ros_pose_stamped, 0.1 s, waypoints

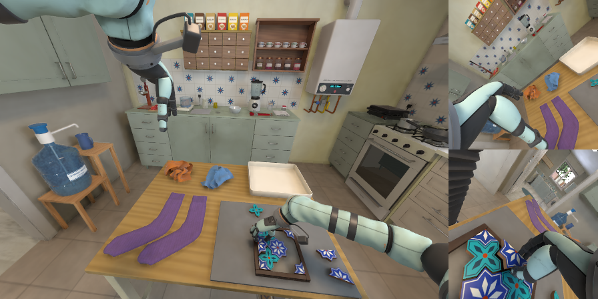R 457 -201 54, 0 2 -100, 26 97 2, 21, tips 12 24 104, 17 56 105, 4 57 105. L 463 68 527, 0 0 -100, -100 0 0, 81, tips 13 10 103, 18 -89 104, 3 -90 105. Base. Camera 149 -4 622, 87 -13 -48, -13 -99 2
right_pose: {position: {x: 0.4572, y: -0.2006, z: 0.0536}, orientation: {x: -0.130, y: -0.991, z: -0.008, w: 0.001}}
right_gripper: {position: 0.0206}
right_thumb: {thumb_x: 0.0125, thumb_y: 0.0237, thumb_z: 0.1040}
right_index: {index_x: 0.0172, index_y: 0.0565, index_z: 0.1050}
right_middle: {middle_x: 0.0036, middle_y: 0.0573, middle_z: 0.1046}
left_pose: {position: {x: 0.4634, y: 0.0681, z: 0.5265}, orientation: {x: -0.707, y: 0.707, z: 0.001, w: 0.000}}
left_gripper: {position: 0.0806}
left_thumb: {thumb_x: 0.0127, thumb_y: 0.0103, thumb_z: 0.1033}
left_index: {index_x: 0.0178, index_y: -0.0890, index_z: 0.1043}
left_middle: {middle_x: 0.0034, middle_y: -0.0895, middle_z: 0.1052}
base: {forward: 0.0000, left: 0.0000, turn_left: 0.000}

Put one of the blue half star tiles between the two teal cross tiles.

right_pose: {position: {x: 0.4569, y: -0.2009, z: 0.0456}, orientation: {x: -0.122, y: -0.992, z: -0.004, w: 0.016}}
right_gripper: {position: 0.0064}
right_thumb: {thumb_x: 0.0137, thumb_y: 0.0369, thumb_z: 0.1001}
right_index: {index_x: 0.0170, index_y: 0.0473, index_z: 0.1025}
right_middle: {middle_x: 0.0037, middle_y: 0.0533, middle_z: 0.1033}
left_pose: {position: {x: 0.4636, y: 0.0681, z: 0.5264}, orientation: {x: -0.707, y: 0.707, z: 0.001, w: 0.000}}
base: {forward: -0.0003, left: -0.0008, turn_left: 0.000}
